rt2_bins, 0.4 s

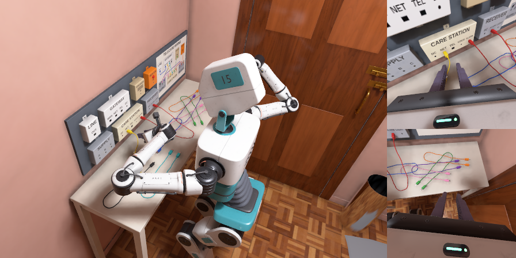R 201 -530 230, 48 -13 -87, -26 -97 0, 31. L 489 24 150, 74 -28 -61, -36 -93 -1, 31. Base. Camera -147 877 1117, 29 -70 -66, -90 -43 6

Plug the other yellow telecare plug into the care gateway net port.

0 128 128 128 128 128 128 194 134 149 118 129 130 70 194 128 128 128
